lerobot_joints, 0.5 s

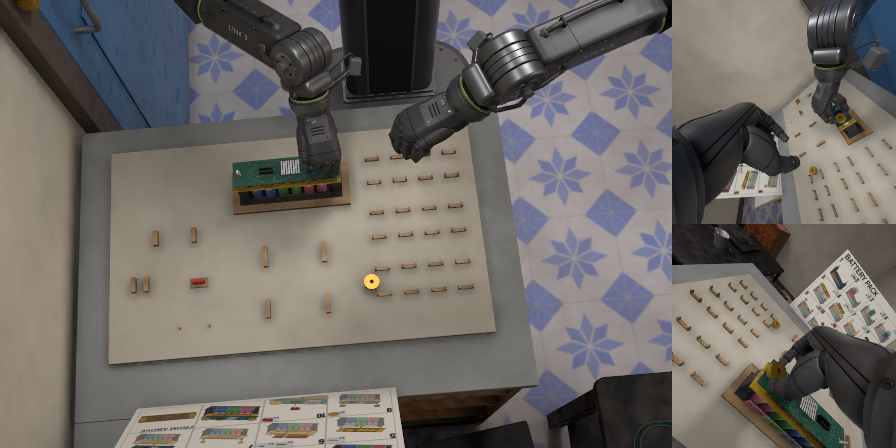R joints 5 34 -36 121 7 -73 39, 427 -144 119, 0 0 -100, 99 13 0, 11, tips 14 22 104, 13 55 105, 6 38 53, -9 36 47, -18 35 43. L joints 74 35 -84 106 81 -45 -14, 484 -21 283, 12 -13 -98, -16 98 -15, 13, tips 12 -21 105, 13 -57 105, 6 -37 62, -8 -34 55, -18 -32 50. Torso joints 922. Base. Camera 961 -103 1364, -32 -3 -95, 7 100 -6
{"right_j1.pos": 4.7, "right_j2.pos": 33.6, "right_j3.pos": -35.5, "right_j4.pos": 120.8, "right_j5.pos": 7.3, "right_j6.pos": -72.5, "right_j7.pos": 39.3, "right_grip.pos": 14, "right_thumb_x.pos": 13.6, "right_thumb_y.pos": 22.5, "right_thumb_z.pos": 104.3, "right_index_x.pos": 13.2, "right_index_y.pos": 54.5, "right_index_z.pos": 105.4, "right_middle_x.pos": 5.6, "right_middle_y.pos": 37.8, "right_middle_z.pos": 52.7, "right_ring_x.pos": -8.6, "right_ring_y.pos": 35.7, "right_ring_z.pos": 46.7, "right_little_x.pos": -18.2, "right_little_y.pos": 34.6, "right_little_z.pos": 42.8, "left_j1.pos": 73.5, "left_j2.pos": 35.0, "left_j3.pos": -83.8, "left_j4.pos": 105.5, "left_j5.pos": 80.5, "left_j6.pos": -44.5, "left_j7.pos": -14.3, "left_grip.pos": 17, "left_thumb_x.pos": 12.4, "left_thumb_y.pos": -21.0, "left_thumb_z.pos": 104.9, "left_index_x.pos": 12.6, "left_index_y.pos": -57.3, "left_index_z.pos": 105.1, "left_middle_x.pos": 5.7, "left_middle_y.pos": -36.6, "left_middle_z.pos": 62.0, "left_ring_x.pos": -8.0, "left_ring_y.pos": -34.1, "left_ring_z.pos": 55.4, "left_little_x.pos": -17.6, "left_little_y.pos": -32.5, "left_little_z.pos": 50.3, "t1.pos": 922.3, "forward.pos": 0.0, "left.pos": 0.0, "turn_left.pos": 0.0}

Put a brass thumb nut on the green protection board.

{"right_j1.pos": 4.8, "right_j2.pos": 33.5, "right_j3.pos": -35.6, "right_j4.pos": 120.8, "right_j5.pos": 7.3, "right_j6.pos": -72.7, "right_j7.pos": 39.2, "right_grip.pos": 18, "right_thumb_x.pos": 1.3, "right_thumb_y.pos": 21.2, "right_thumb_z.pos": 104.3, "right_index_x.pos": 24.6, "right_index_y.pos": 55.5, "right_index_z.pos": 105.5, "right_middle_x.pos": 5.6, "right_middle_y.pos": 37.8, "right_middle_z.pos": 56.3, "right_ring_x.pos": -8.6, "right_ring_y.pos": 34.7, "right_ring_z.pos": 48.8, "right_little_x.pos": -17.4, "right_little_y.pos": 33.4, "right_little_z.pos": 45.8, "left_j1.pos": 73.5, "left_j2.pos": 35.0, "left_j3.pos": -83.8, "left_j4.pos": 105.5, "left_j5.pos": 80.6, "left_j6.pos": -44.5, "left_j7.pos": -14.3, "left_grip.pos": 16, "left_thumb_x.pos": 12.6, "left_thumb_y.pos": -21.1, "left_thumb_z.pos": 105.0, "left_index_x.pos": 12.6, "left_index_y.pos": -57.8, "left_index_z.pos": 105.2, "left_middle_x.pos": 5.6, "left_middle_y.pos": -36.6, "left_middle_z.pos": 62.2, "left_ring_x.pos": -8.1, "left_ring_y.pos": -34.2, "left_ring_z.pos": 54.8, "left_little_x.pos": -17.4, "left_little_y.pos": -32.5, "left_little_z.pos": 50.5, "t1.pos": 922.2, "forward.pos": 0.0, "left.pos": 0.1, "turn_left.pos": 0.0}
